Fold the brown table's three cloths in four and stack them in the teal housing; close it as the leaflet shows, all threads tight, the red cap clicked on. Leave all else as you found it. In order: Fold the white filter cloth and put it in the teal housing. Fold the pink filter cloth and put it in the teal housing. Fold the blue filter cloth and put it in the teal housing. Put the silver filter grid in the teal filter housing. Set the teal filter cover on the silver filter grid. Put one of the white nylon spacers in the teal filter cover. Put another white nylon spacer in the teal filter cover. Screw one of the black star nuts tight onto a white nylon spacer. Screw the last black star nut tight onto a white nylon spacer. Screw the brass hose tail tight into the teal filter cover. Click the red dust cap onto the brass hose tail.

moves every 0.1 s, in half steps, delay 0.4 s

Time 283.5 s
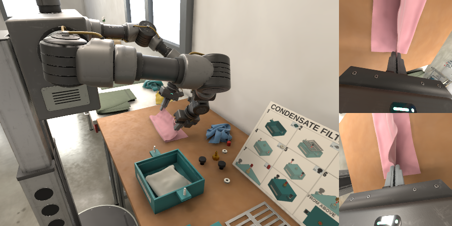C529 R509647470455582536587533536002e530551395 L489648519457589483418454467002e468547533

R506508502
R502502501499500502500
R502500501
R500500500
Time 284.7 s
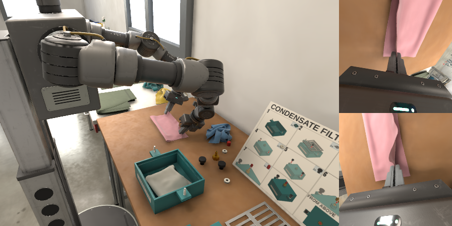C529 R513653472454581535587534535002e528555399 L494653521456588483418453468005e472554522

hold
hold
hold
R503488499 L503488502
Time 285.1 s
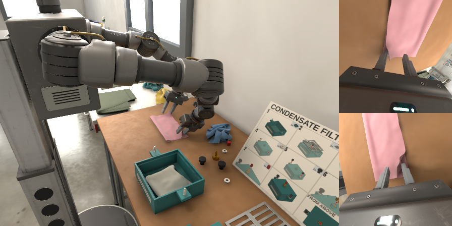C529 R513653472454581535587534535039e528555399 L494653521456588483418453468040e472554522

R507476500 L506476502
R510466499497504498500 L506462506499498497500
R507464497494508498500 L503460507
R503470495487516498500 L501464510498498492500
R501480496481524497500 L498472506499496487500
R499486494477530495500 L497474508501494484500
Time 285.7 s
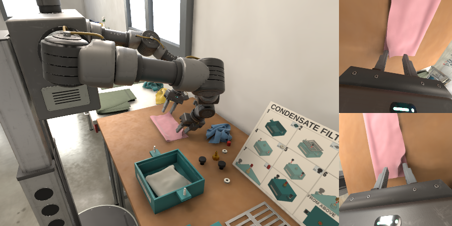C529 R514650472454581535587534535039e528554399 L494651522456588483418453468040e472553522

R496486495476532496500 L497474508501494484500
R494488494476532496500 L496474509499496483500
R494488494476530496500 L494474508499496483500
R493492493476530496500 L493474510499494483500
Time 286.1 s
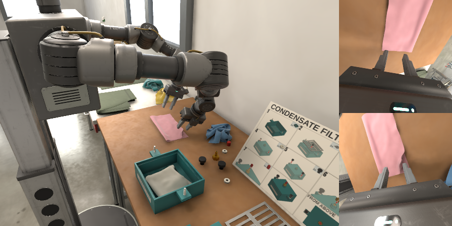C529 R515645471459585533591535523039e530548398 L495644523461590482416457466040e469545532

R491496492477530495500 L492476512499494483500
R492500494482534495500 L492478512495496485500
R492500497487536498500 L494480508491498485500
R493502496489536498500e499500504 L496484507488498485500
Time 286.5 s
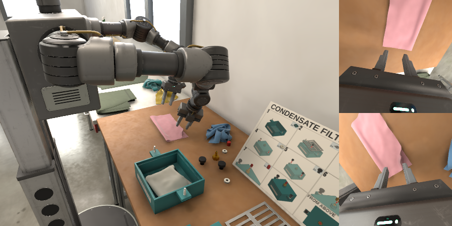C529 R514642470468591527594534496039e530545399 L494639525473594481413468463040e461539545

R494504494489536498500 L494484508488498482500
R493504496489538498500 L492484509487498484500
R492506497489538498500 L491484511487496484500
R492506497489536495500 L493484510488496485500
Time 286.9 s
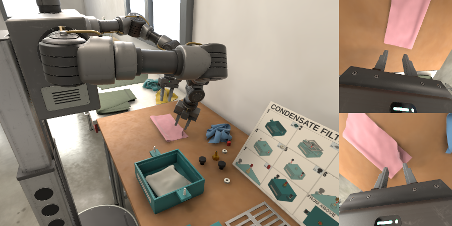C529 R512642469476595521590530467039e529544401 L493634527486596477411477461040e450535558

R492508494489536495500 L493484510489498483500
R494508494489538498500 L493482510489498483500
R494508494489538498500 L491482511487498484500
R492508494489538498500 L492482512487498484500
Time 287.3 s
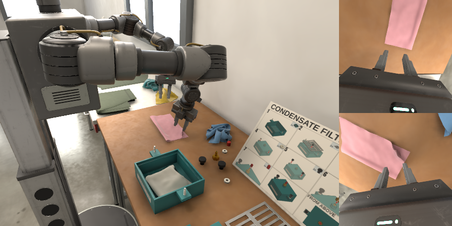C529 R512643468483597520580525446039e529545401 L491631529496595470409484461040e442535564

R489508495491536496500 L492484512488498485500
R491508496491534496500 L493484510491498485500
R493506496491530496500 L493486507490498486500
R496506495492524497500 L496488507492498490500
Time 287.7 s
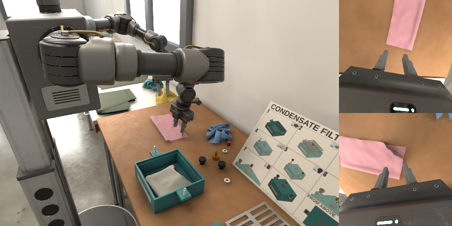C529 R510644467490598516564519425039e528547403 L490628531507593463408491461040e431535571

R498504496496516499500 L497492505494498491500
R498502499497510501500 L499494502
hold
R498500499
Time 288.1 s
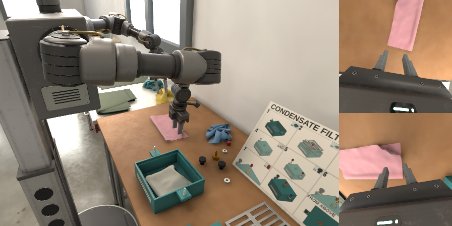C529 R508646466495599511544512411039e526549406 L488625533517588456408498460040e421536575

hold
hold
R501500503500492500500
R503502507498482499500
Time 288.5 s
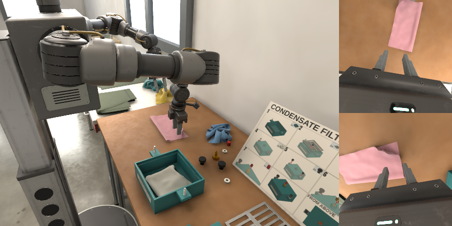C529 R508646466496599509537510408039e525550408 L488624534520586454409500459040e418537577

R505502511498472496500
R504504512498468496497
R503504514498464496500
R506504513497464498500
R507502514498464496500
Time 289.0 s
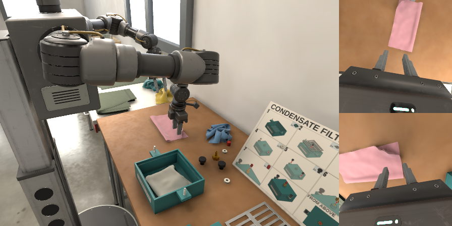C529 R508647467496600509542510410039e525550408 L488623534520586454409500459040e418537577

R506502513498464496500
R505504515498464496500e486486529
R506504513497464498496e485486531
R507504514497464498500
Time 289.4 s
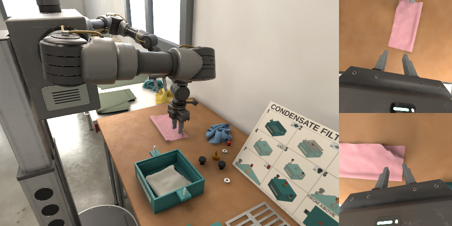C529 R509648469497600506562507422036e523548413 L488624534520586454409500459040e418537577

R506504513498464496495
R504506512498464496500
R504506512498464496500
R504510512498470499500
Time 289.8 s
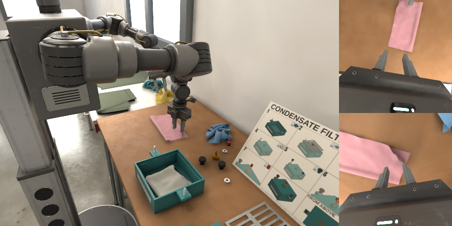C529 R510648472498600503580504440036e520546419 L488624534520586454409500459040e418537577

R505516511498476499500
R504522505498486499500
R501526503
R500522500
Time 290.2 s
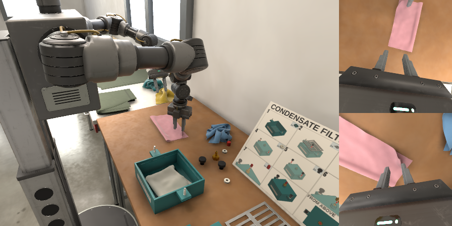C529 R511649475499600501592501462031e517545424 L488624534520586454409500459040e418537577

R500516500
R501508498
R498504499
hold
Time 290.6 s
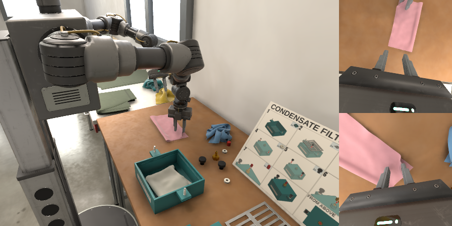C529 R512654476500600500596500473031e514547427 L488624534520586454409500459040e418537577

R498502499500500500497
R500500500500500500508
hold
R500500500500500500490
hold
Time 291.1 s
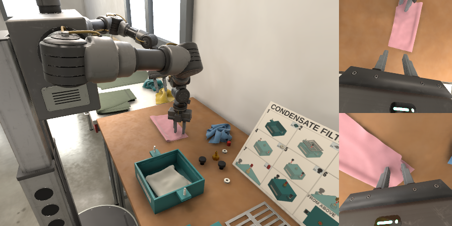C529 R512656476500600500596500473031e514549427 L488624534520586454409500459040e418537577

hold
L500500500
R501500498500500500510
hold
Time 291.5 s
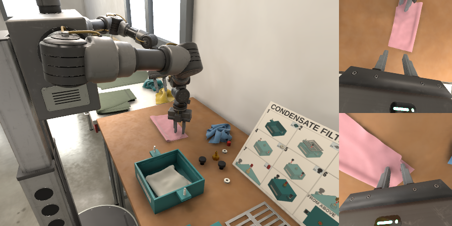C529 R512656476500600500596500473029e514549427 L488624534520586454409500459040e418537577

hold
R498500499
hold
hold
hold
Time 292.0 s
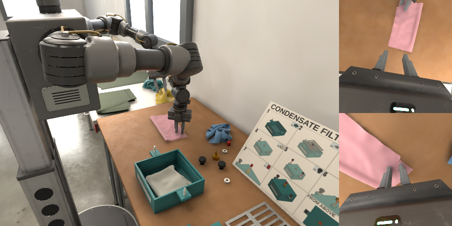C529 R512656476500600500596500473021e514549427 L488624534520586454409500459040e418537577

R500502500
hold
R500504500
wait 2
R500502500500500500504
R501500498
R504500498500500500508
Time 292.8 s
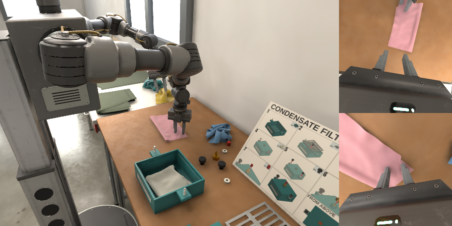C529 R512656476500600500596500473030e513549427 L488624534520586454409500459040e418537577

R507500497
R506502499502500501505
R506502499
R506502499500500500504
R506502499
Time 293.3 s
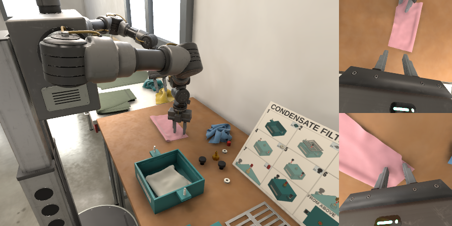C529 R512656476500600500596499473038e514549427 L488624534520586454409500459040e418537577

R506504499500500500504
R507502497
R507502497500500500505
R507504497
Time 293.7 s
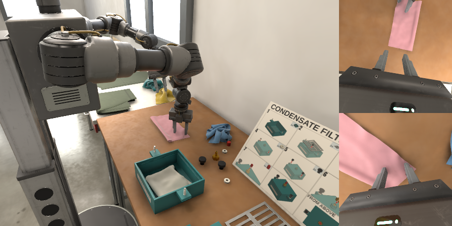C529 R513656476500600500596500473047e514549427 L488624534520586454409500459040e418537577

R506502499500500500504
R504502498
R504502498
R504502498
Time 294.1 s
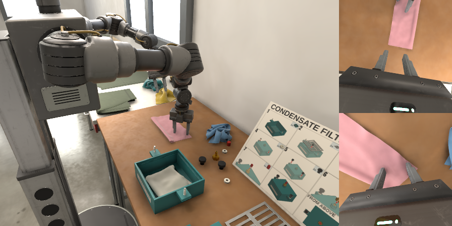C529 R514656476500600500596500473056e514549427 L488624534520586454409500459040e418537577

hold
hold
hold
R500492500500500500497
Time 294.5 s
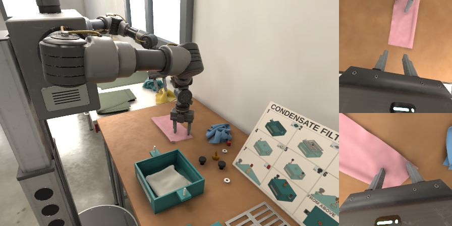C529 R515656475501600500596499473060e514549426 L488624534520586454409500459040e418537577

R500484500500502500500
R499476497501508503500
R498476492501516503497
R497480486503524502500
R497486486503532502497
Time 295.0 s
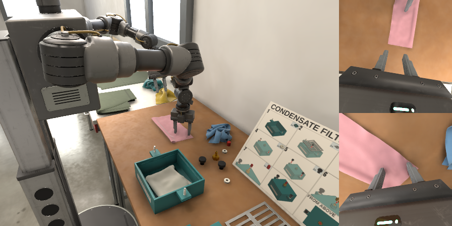C529 R515656475501600500596499473059e515549426 L488624534520586454409500459040e418537577

R497490483502534504500
R497492483502534504497
R497492483502534504500
R498492484502536504497
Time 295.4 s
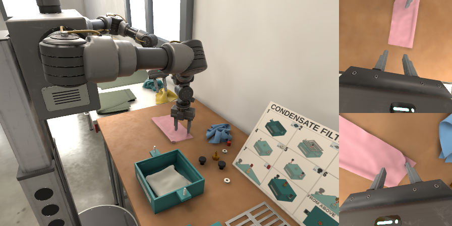C529 R515651474500600501593501463054e517546423 L488624534520586454409500459040e418537577

R497490483502536504500
R497492483502534501497
R498492484502532501500
R497492486501528503500
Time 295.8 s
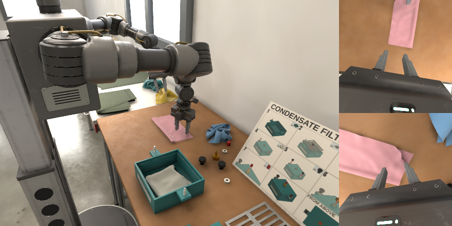C529 R515650471498600503582504442048e521547417 L488624534520586454409500459040e418537577

R499494487501522503500
R498496492502516501500
R501498496502510501500
R498500499
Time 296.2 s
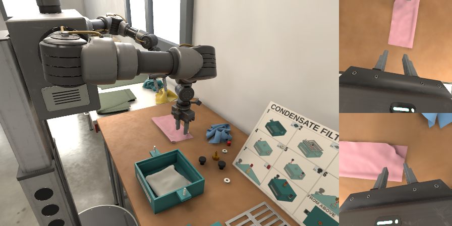C529 R514648468497600505565506425042e524547412 L488624534520586454409500459040e418537577

hold
hold
hold
R503500499500508500496 L503504492
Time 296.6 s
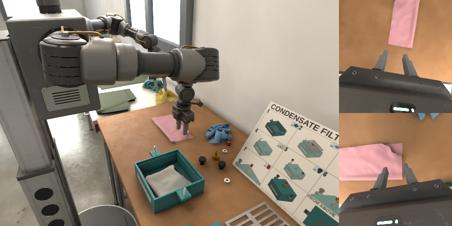C529 R514647466497600507555507417042e525548409 L488624534520586454409500459040e418537577

R506500502498516499492 L507508483
R508500503498526499500 L512514472
R509500504497534501496 L515518467502500501500
R512502503497538501500 L514520464
R512502503497536501495 L514518464
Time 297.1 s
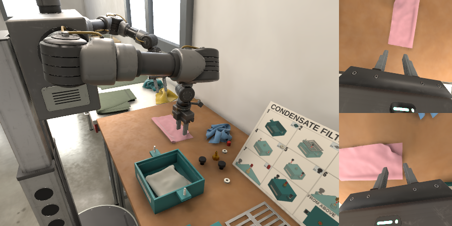C529 R514647466497600507554507416042e525548409 L488624533520586454409500459040e418537577

R509502504497536501500 L514520464
R509500504498536499496 L516520465
R509502504498538499500 L516520465502500501500
R512502503497538501496 L514518464
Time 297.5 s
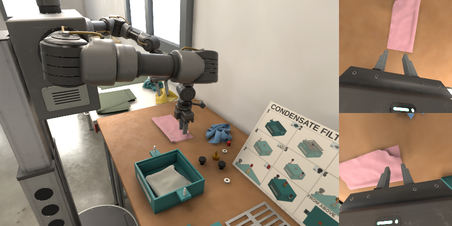C529 R516647466498600505534506406030e525550409 L491627527520587455409500459040e423540575

R512502503497536501500 L515518462
R512502503497536501495 L514518464
R509502504498536499500 L514520464
R509500504498536499497e494502508 L516520465502500501500e532510480
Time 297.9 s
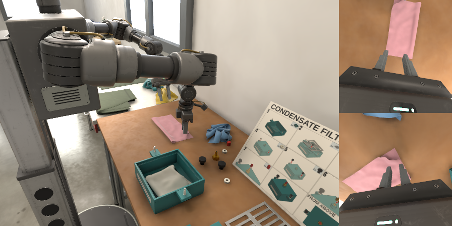C529 R518648467499600504510504401021e524552410 L494631520519587455409499460040e428543572

R509500504497536501500e496500509 L516520465e533508476
R512500503497538501500 L516520465
R511504502497538501500 L514520464
R508504503498536499492 L515520462
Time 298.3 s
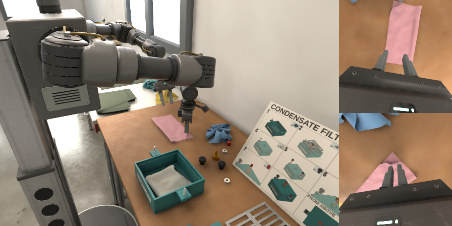C529 R520648468500600503484503401012e523554411 L497635513519587455409499460040e433546569

R507504504498534499500 L516520465503500499500
R507506504497532501500 L514524464
R508514503497520501500 L513536466
R507520504500508500500 L515546467
